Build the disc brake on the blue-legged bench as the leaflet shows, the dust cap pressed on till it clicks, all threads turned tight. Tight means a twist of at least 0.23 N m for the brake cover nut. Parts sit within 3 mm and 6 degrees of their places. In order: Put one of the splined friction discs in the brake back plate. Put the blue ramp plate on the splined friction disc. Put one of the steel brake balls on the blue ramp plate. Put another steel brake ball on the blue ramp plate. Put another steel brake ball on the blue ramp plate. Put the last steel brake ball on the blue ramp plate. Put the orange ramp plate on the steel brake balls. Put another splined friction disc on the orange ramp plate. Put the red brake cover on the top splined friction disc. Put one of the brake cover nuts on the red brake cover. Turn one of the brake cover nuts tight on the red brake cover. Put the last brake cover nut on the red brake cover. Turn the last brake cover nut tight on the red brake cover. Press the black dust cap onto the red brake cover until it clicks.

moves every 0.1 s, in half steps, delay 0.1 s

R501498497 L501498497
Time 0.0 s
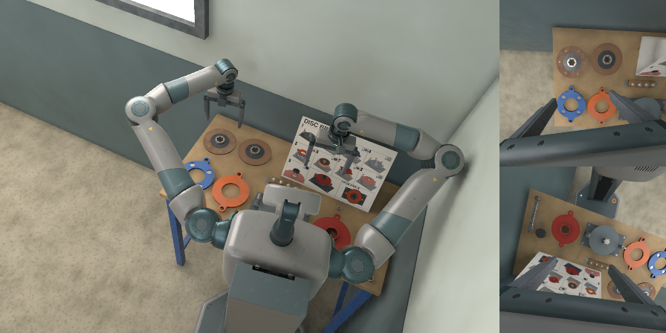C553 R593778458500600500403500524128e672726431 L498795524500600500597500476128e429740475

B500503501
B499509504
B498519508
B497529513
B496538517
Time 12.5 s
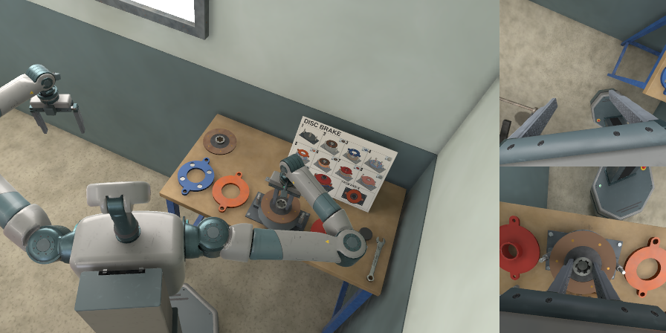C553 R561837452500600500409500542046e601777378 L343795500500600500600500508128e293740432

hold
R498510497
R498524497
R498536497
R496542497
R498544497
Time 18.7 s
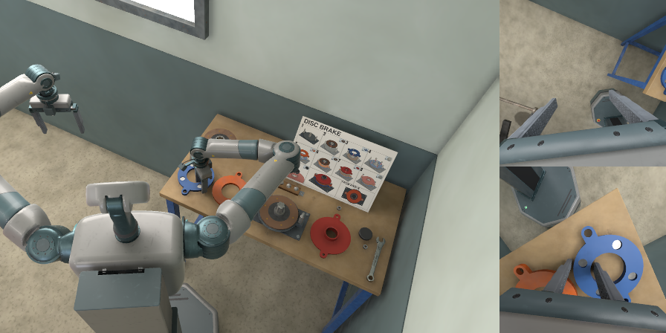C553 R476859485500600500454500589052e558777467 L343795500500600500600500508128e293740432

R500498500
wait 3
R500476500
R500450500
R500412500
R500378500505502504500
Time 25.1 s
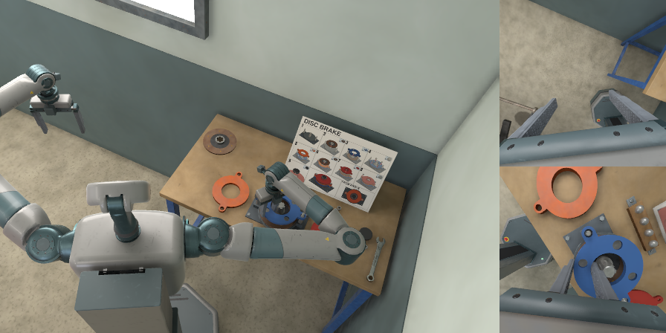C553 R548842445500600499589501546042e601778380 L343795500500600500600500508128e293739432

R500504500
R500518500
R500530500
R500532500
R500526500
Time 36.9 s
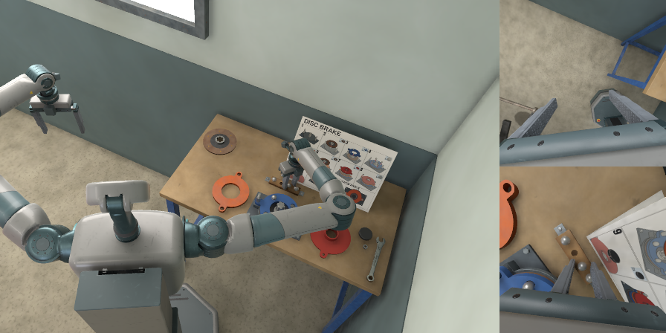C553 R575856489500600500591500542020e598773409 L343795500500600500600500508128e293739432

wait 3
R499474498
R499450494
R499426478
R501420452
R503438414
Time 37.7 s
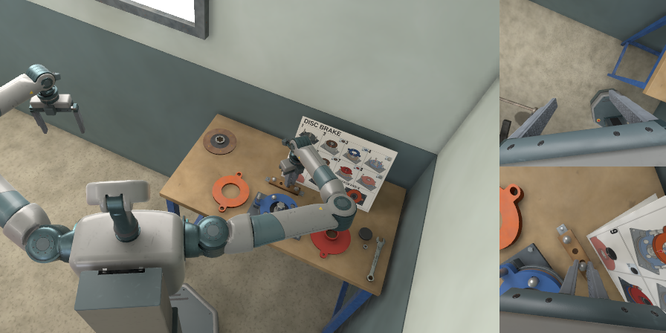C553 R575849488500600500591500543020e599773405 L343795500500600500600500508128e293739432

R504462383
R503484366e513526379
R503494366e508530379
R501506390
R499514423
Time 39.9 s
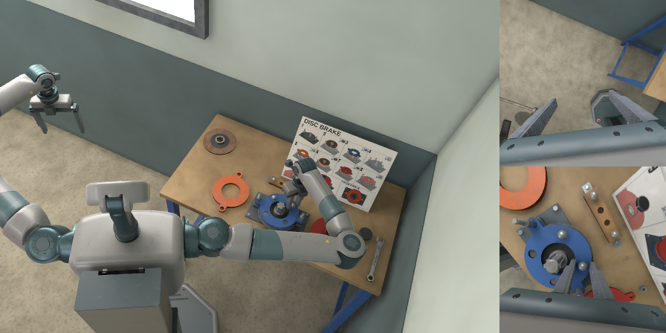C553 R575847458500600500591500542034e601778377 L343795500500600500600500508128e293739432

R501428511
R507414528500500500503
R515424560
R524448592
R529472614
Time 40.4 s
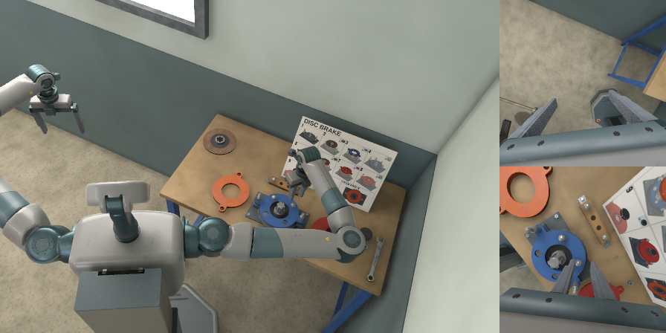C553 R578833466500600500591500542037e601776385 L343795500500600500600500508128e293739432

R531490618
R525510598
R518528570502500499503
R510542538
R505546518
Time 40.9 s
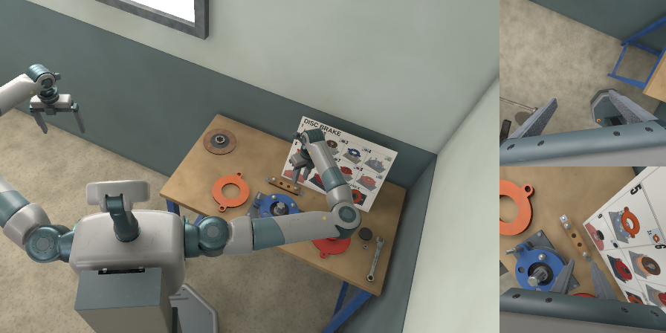C553 R582836484499600500591501542040e600772401 L343795500500600500600500508128e293739432

R502534503
hold
R499506498
hold
hold
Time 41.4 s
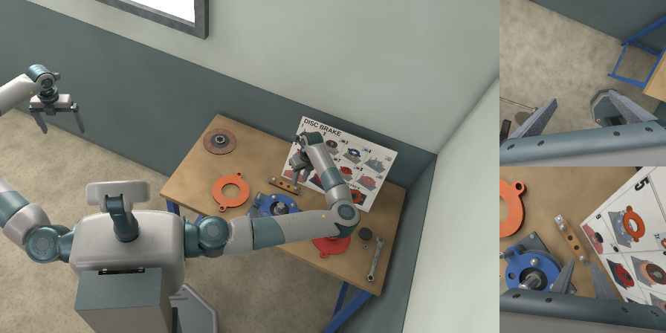C553 R583840485500600500591500542040e600773401 L343795500500600500600500508128e293739432

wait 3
R497516499
R497534499
R498556501
R498568501
R500566500
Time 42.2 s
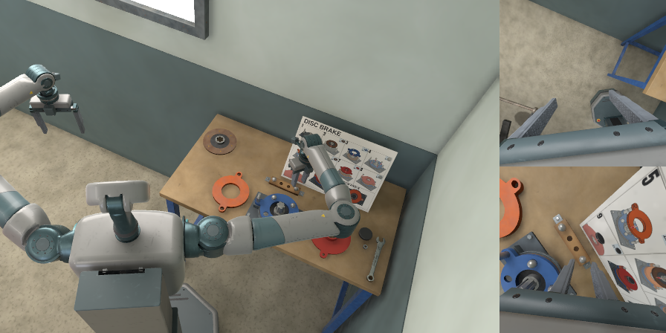C553 R583845485500600500591500542040e600773401 L343795500500600500600500508128e293739432

R499554498
R499534498
R499520498
hold
hold
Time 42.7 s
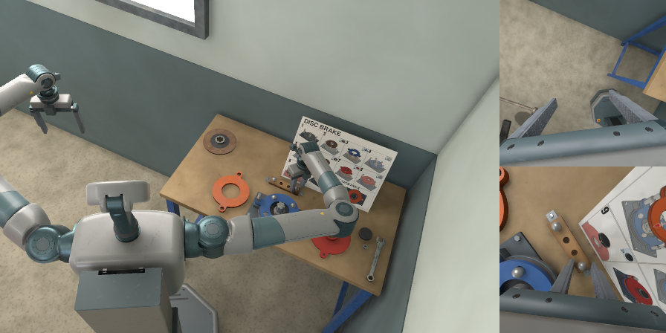C553 R583855486500600500591500542040e599774403 L343795500500600500600500508128e293739432

hold
R498498497500500500477
hold
hold
hold
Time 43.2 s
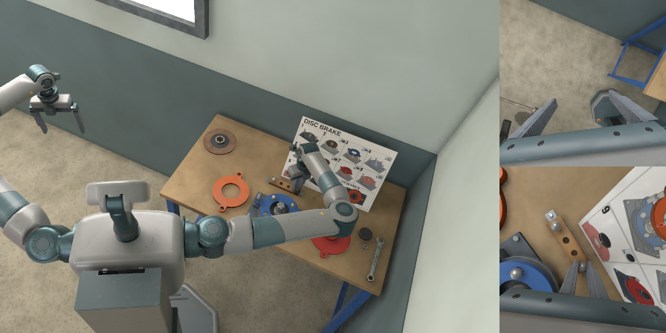C553 R583856486500600500591500542020e599774403 L343795500500600500600500508128e293739432

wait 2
R499476498
R499450498
R498414497
R494390490
R485390460
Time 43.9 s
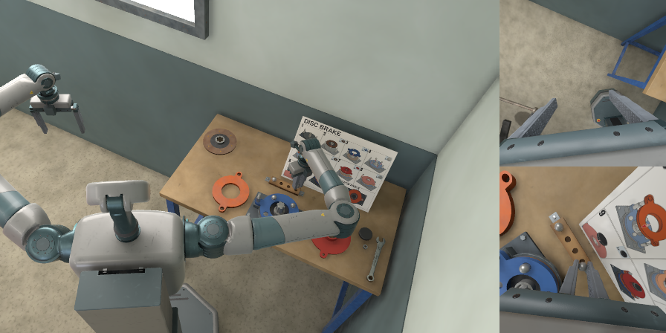C553 R583845485500600501591500542020e600773401 L343795500500600500600500508128e293739432

R474404428
R464430394e510512423 Le503502505
R458454375e509522408
R453476366e506534399
R450492361
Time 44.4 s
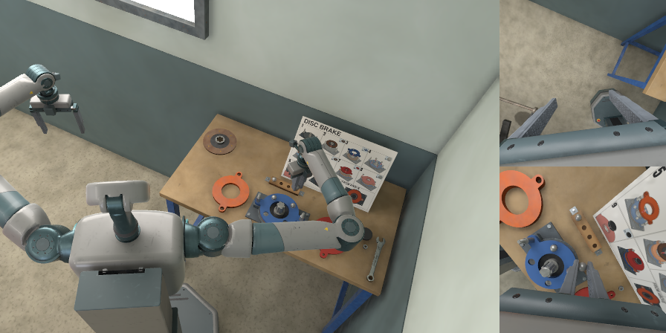C553 R576832467501600501591499542020e601776385 L343795500500600500600500508128e293739432

R450504361
R452514364
R456534380
R465556403e486524421
R477566437e489516447
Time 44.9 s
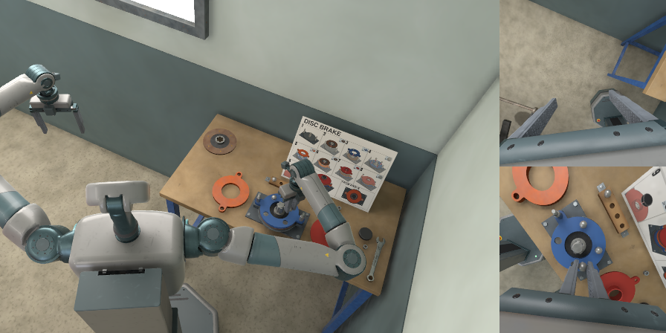C553 R568836442500600501591499542020e600782364 L343795500500600500600500508128e293739432

R488562466498500501500e493510472
R493542488e498506488
R497524495e499502498
hold
hold
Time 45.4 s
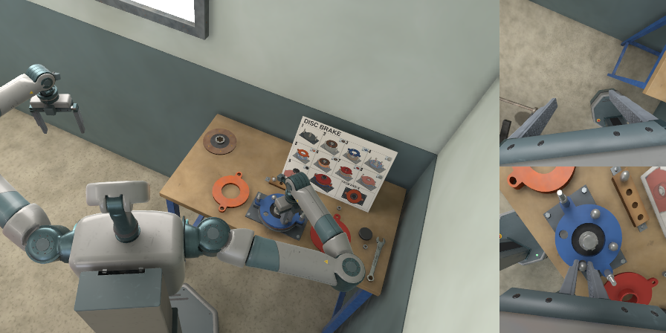C553 R566845438500600500591500542020e599783360 L343795500500600500600500508128e293739432

hold
hold
R497504499
R497510499
R497512499
R497508499500500500514
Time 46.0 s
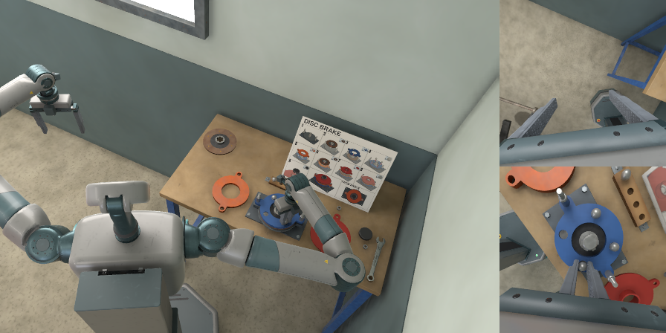C553 R566846438500600500591500542020e599783360 L343795500500600500600500508128e293739432

hold
R499500498
hold
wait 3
R499476498
R498452501
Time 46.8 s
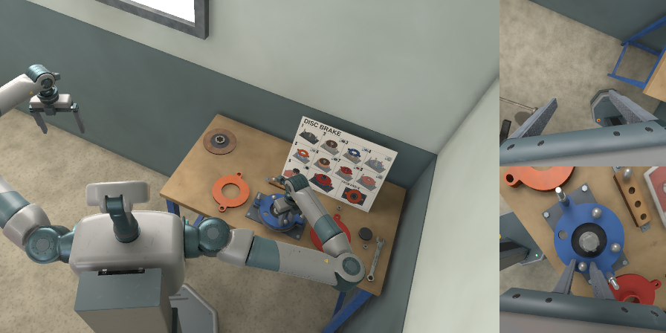C553 R566847438500600500591500542034e599783360 L343795500500600500600500508128e293739432

R496426521
R492416548
R487430585
R482452615500500500503
R480472632
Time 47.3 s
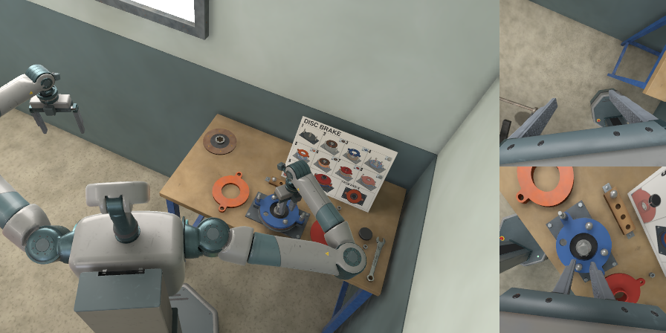C553 R565833449500600500591500542037e601779374 L343795500500600500600500508128e293739432

R477486641
R477492643
R478496645
R478498645e471466642
R478502642502500499503e465468636
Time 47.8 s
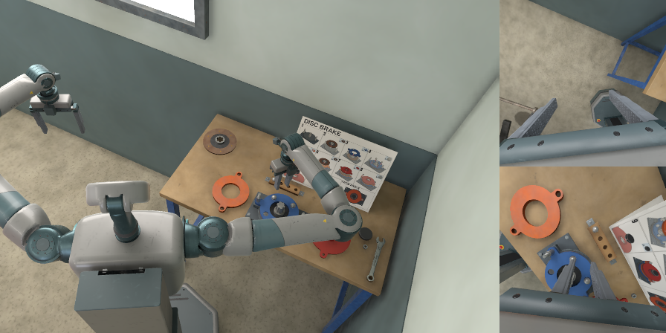C553 R561832478499600499591501542037e599771403 L343795500500600500600500508128e293739432

R482512620e465472615
R487526592
R492538555
R497546527
R499536507
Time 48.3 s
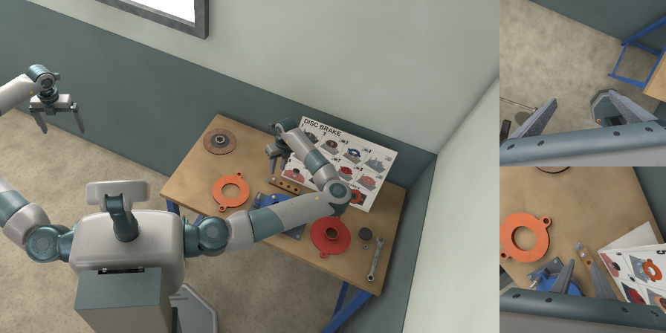C553 R558837496500600499591501542040e594768419 L343795500500600500600500508128e293739432

R500522500
hold
hold
hold
hold
hold
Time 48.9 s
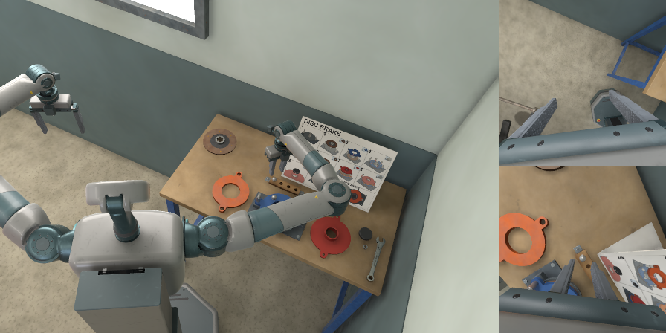C553 R558840496500600500591500542040e594769419 L343795500500600500600500508128e293739432

R499516498
R499534498
R498556501
R498568501
R500566500
R499554498
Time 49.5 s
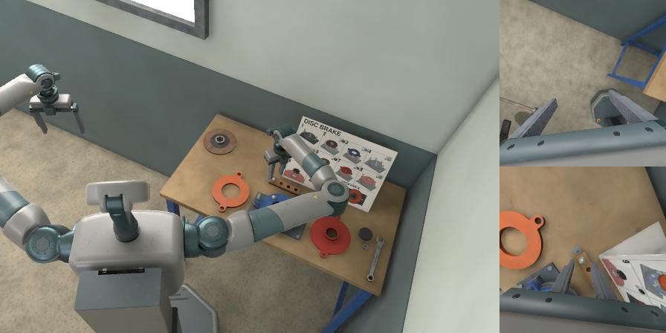C553 R558849497500600499591500542040e594772420 L343795500500600500600500508128e293739432

R499536498
R499520498
hold
hold
hold
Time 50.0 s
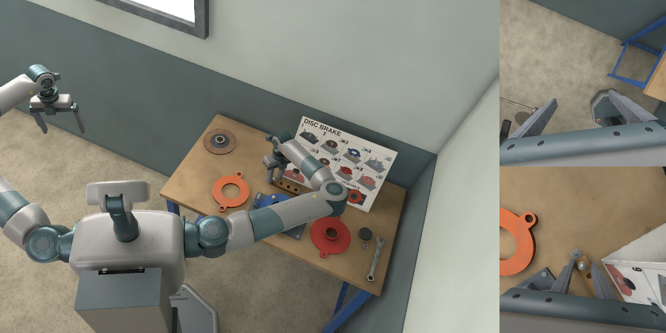C553 R558856497500600500591500542040e594773421 L343795500500600500600500508128e293739432

R499498498502500499477
hold
hold
R499498498500500500500
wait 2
R499478498
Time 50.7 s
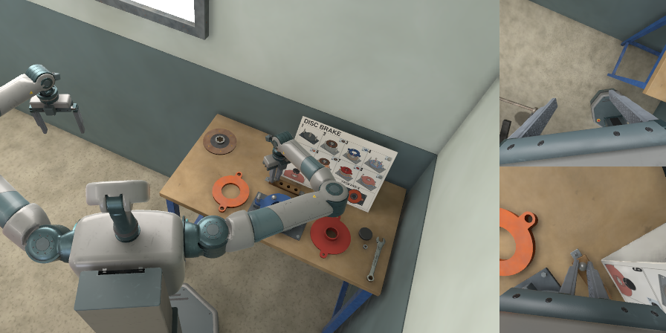C553 R558856497500600500591500542020e594773421 L343795500500600500600500508128e293739432

R498454497
R497422495
R496402484
R488404454
R480420419
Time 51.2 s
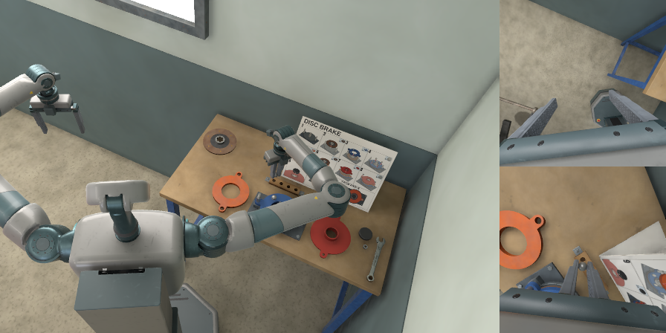C553 R558842495500600500591500542020e595771418 L343795500500600500600500508128e293739432

R473446389
R471468374
R469484366
R468492364
R468500364
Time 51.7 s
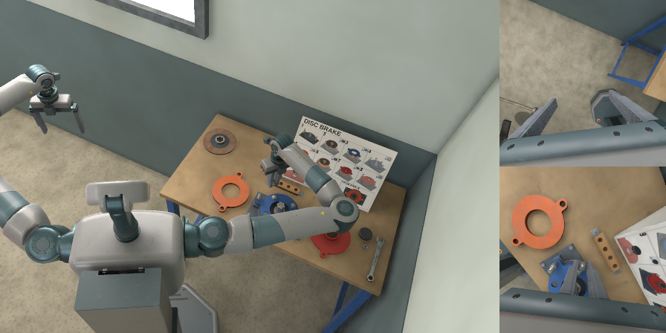C553 R552835472501600501591499542020e600772401 L343795500500600500600500508128e293739432

R468506367
R471522377e508524416 Le502502503
R475536393
R482546426
R489548460
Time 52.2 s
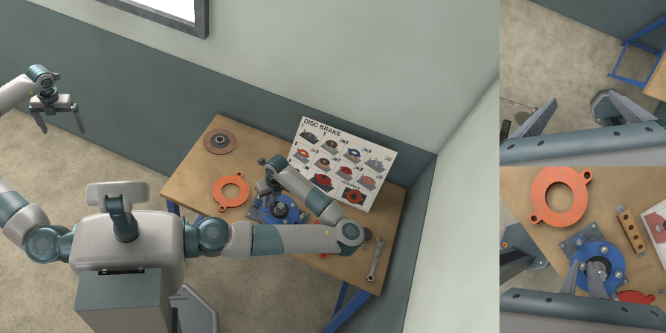C553 R547840449501600501591499542020e601776384 L343795500500600500600500508128e293739432

R493536483
R497520495
hold
hold
hold
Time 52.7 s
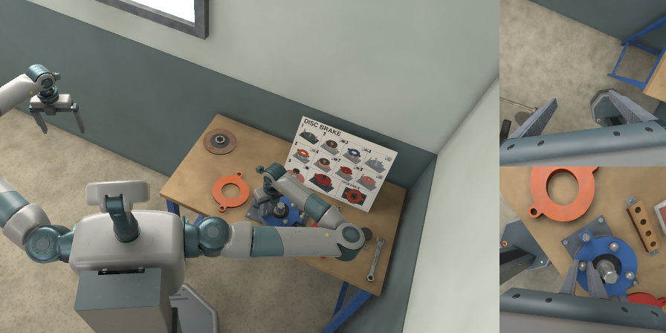C553 R546845447500600500591500542020e601777383 L343795500500600500600500508128e293739432

hold
hold
R499500498
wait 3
R500504500
R498510501
R498512501
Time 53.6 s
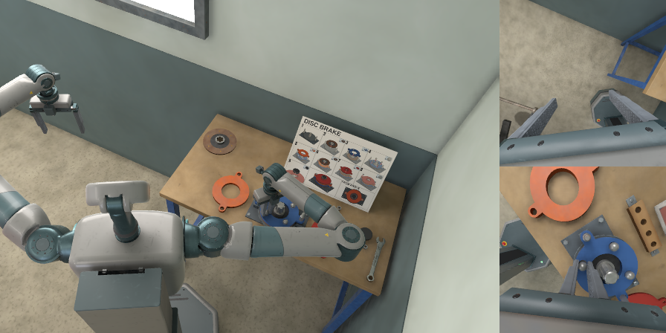C553 R546845447500600500591500542020e601777383 L343795500500600500600500508128e293739432

R497508499500500500514
hold
hold
hold
hold
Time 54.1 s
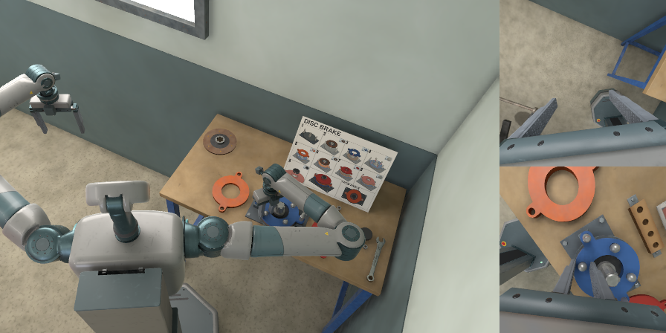C553 R546847448500600500591500542034e601777383 L343795500500600500600500508128e293739432

hold
R499476498
R497450499500502500500
R492416507500508500500
R483398519500518500507
R461408545500538500500
R439432568500560500506
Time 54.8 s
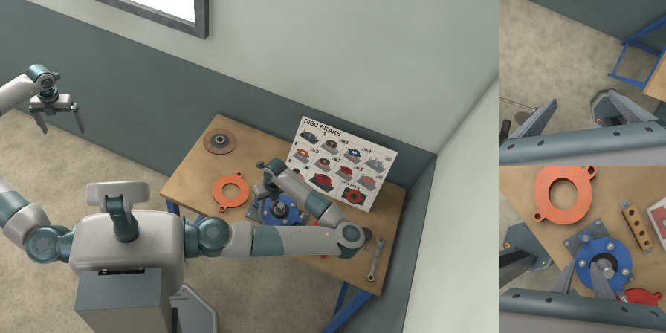C553 R545835450500600500593500537041e601775388 L343795500500600500600500508128e293739432

R423460588500576500500
R416482597500584500506e465458652
R413502599500586500500e457460650
R418518591500582500500e452464636
R438544566500562500500e463484598
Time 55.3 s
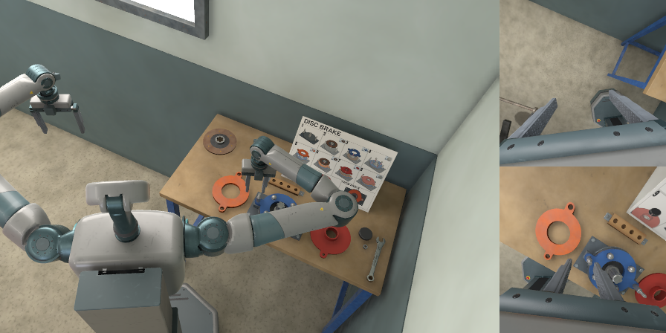C553 R532829466500600499600500492053e597768412 L343795501500600500600500508128e293739432

R464566538502538499500
R484576516
R495568503
R497546499
R499524498
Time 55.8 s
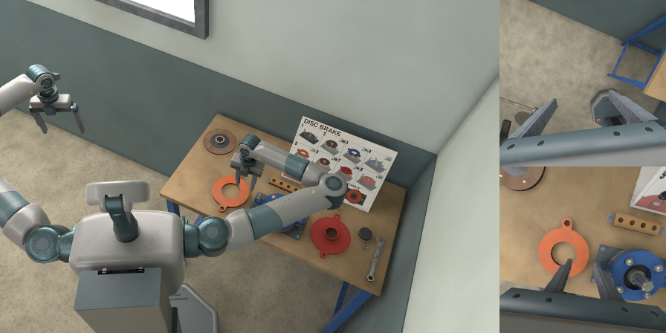C553 R524840474501600499593499464053e592768425 L343795500500600500600500508128e293740432

hold
hold
hold
hold
R499516498
R500536500
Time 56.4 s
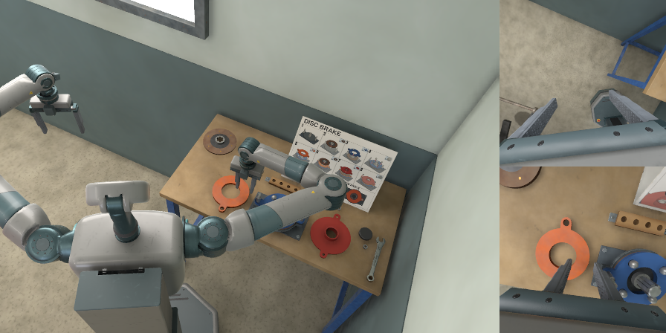C553 R524844475500600500593500464053e592769425 L343795500500600500600500508128e293740432

R500558500
R500568500
R500566500
R499554498
R499536498
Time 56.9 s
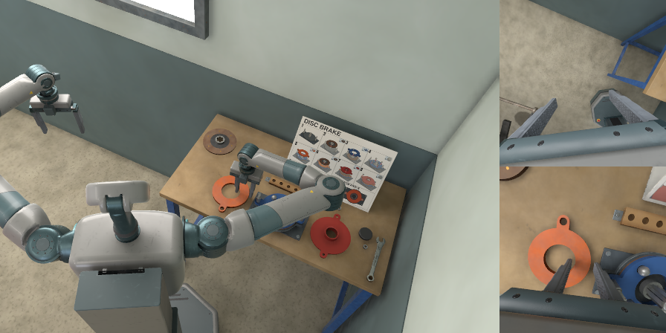C553 R524855475500600499593499464053e591773426 L343795500500600500600500508128e293740432

R499520498
hold
hold
hold
R499498498500500500472
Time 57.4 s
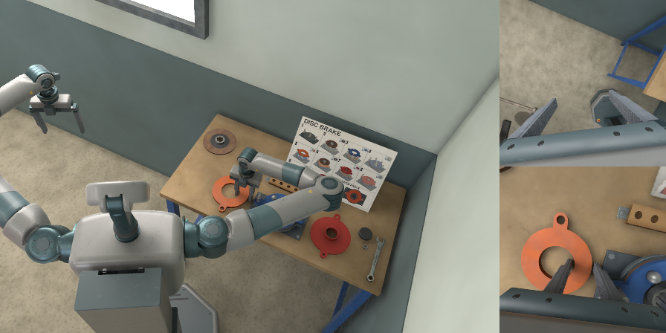C553 R524859475500600500593500464053e591774427 L343795500500600500600500508128e293740432

hold
hold
hold
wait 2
R500476500
R500448500
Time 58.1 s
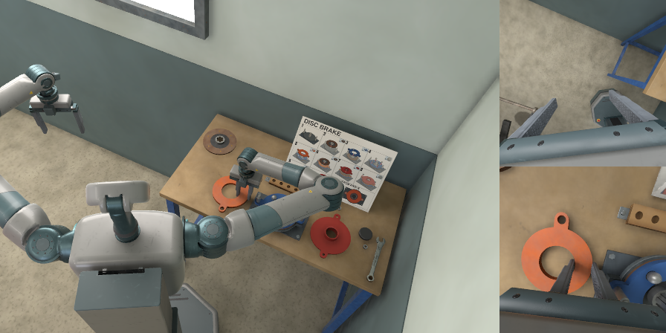C553 R524859475500600499594500465040e591774427 L343795500500600500600500508128e293740432

R500406500e504468491
R497374499502498503500e506460485
R507358496503486505500e513460470
R521368493503472505500e517472461
R536398491503462505500e519484453
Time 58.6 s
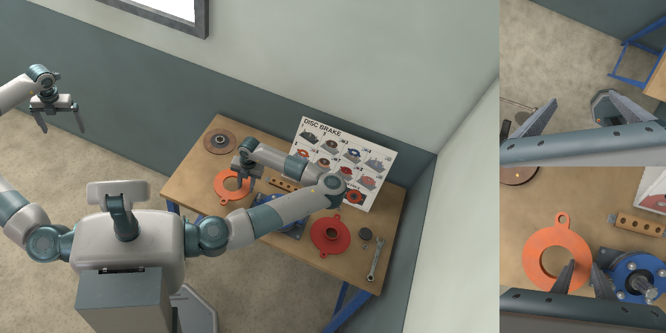C553 R526839475502600498596497471040e592768424 L343795500500600500600500508128e293739432

R545428491503454505500e523496446
R549450489503452505500e519504448
R549462489503450505500e520504445
R551472488502450503500
R549476489500448504500
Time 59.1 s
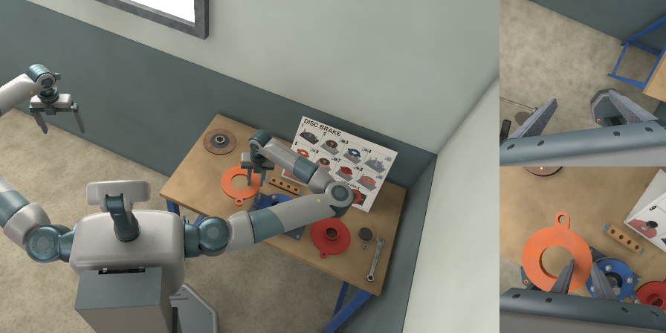C553 R536830473502600500600498504040e596768415 L343795500500600500600500508128e293739432

R551482488500448504500
R549484489500450504500
R550486486500450504500
R550488486498450505500
R550490486498450505500
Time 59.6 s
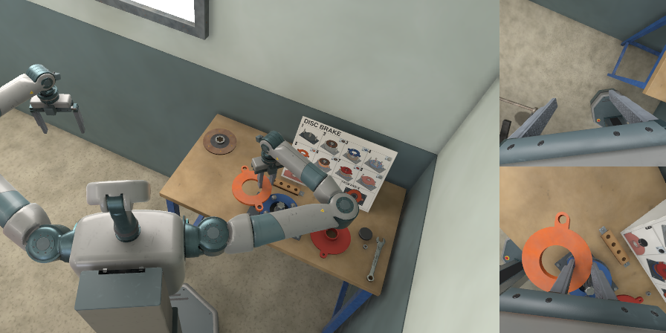C553 R545829471503600500593497536040e598770407 L343795500500600500600500508128e293739432

R550490486498450505500
R550490486497448504500
R550490486497448504500
R550490486497450504500
R548490487497450504500
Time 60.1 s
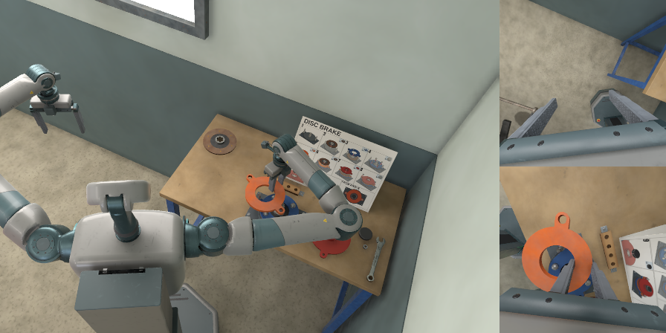C553 R556829469502600501574498567040e600772398 L343795500500600500600500508128e293739432

R550490486497450504500
R548492487497450502500
R541498487495458503500
R530504488495468503500
R516506491495482503500
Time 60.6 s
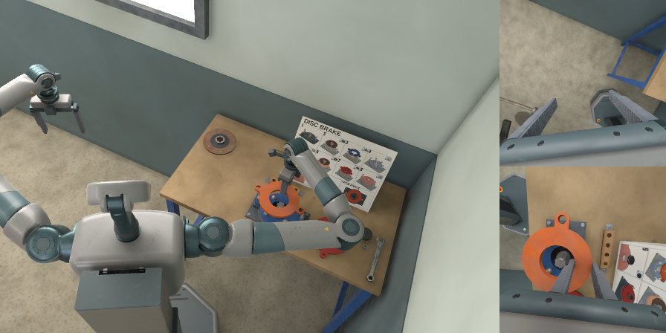C553 R566830467501600502547498588040e601774390 L343795500500600500600500508128e293739432

R506504494
hold
hold
R497490495495500503500
R497490495493500504500
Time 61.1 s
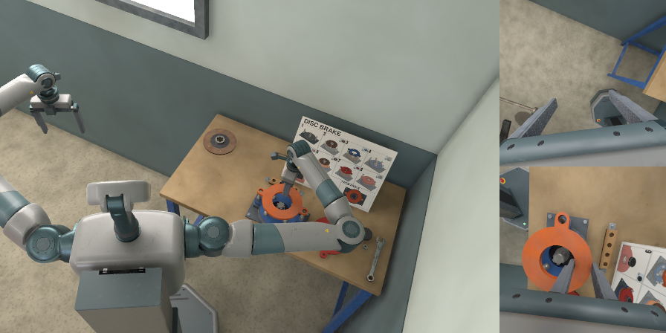C553 R568832467501600502542498591040e601774388 L343795500500600500600500508128e293739432

hold
hold
R495490496494500501500
hold
hold
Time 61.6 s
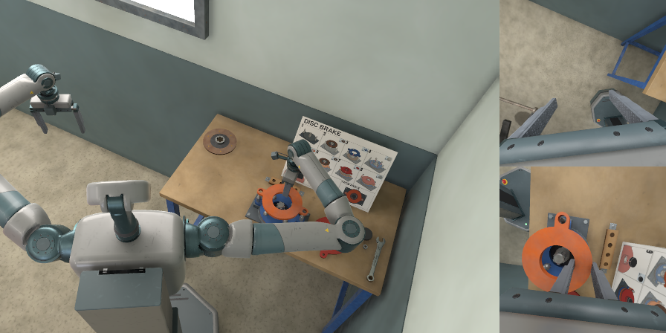C553 R568832467500600501542499591040e601774388 L343795500500600500600500508128e293739432

R497490495495500503500
R495492496493498504500
R494496494492496502500
R493500495
R493502495
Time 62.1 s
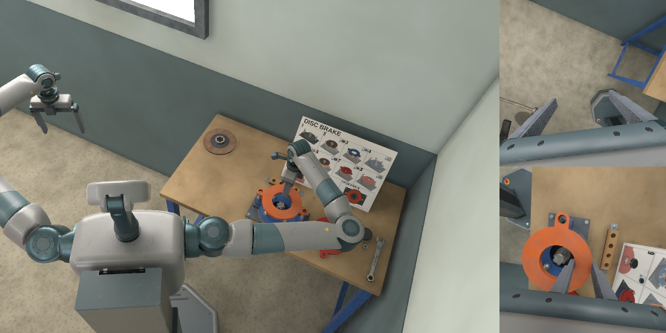C553 R567833467500600499541501591040e601774389 L343795500500600500600500508128e293739432

R494504494
R496504493
R497504495
R497502495
R497502495
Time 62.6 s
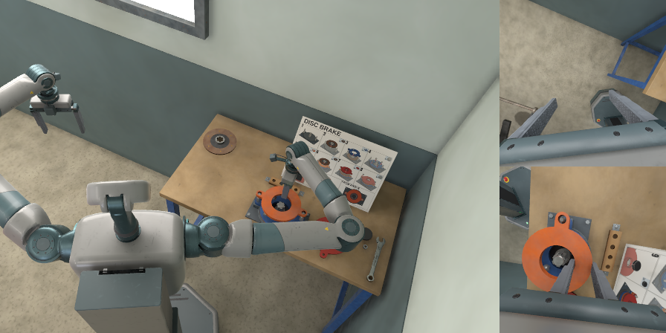C553 R567836467500600499541501591040e601774389 L343795500500600500600500508128e293739432

R497502495
R498504497
R498504497
R498504497
R495502496
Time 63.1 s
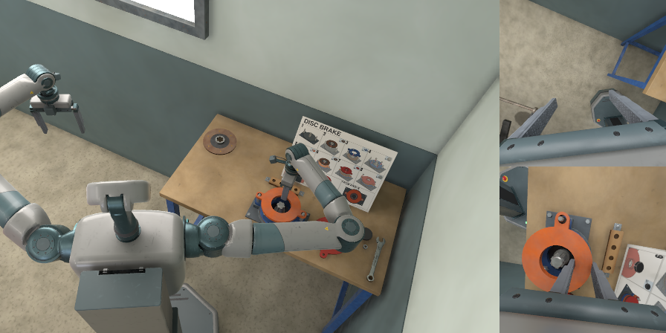C553 R567839467500600499541501591040e601774389 L343795500500600500600500508128e293739432

R495502496
R495502496
hold
hold
hold
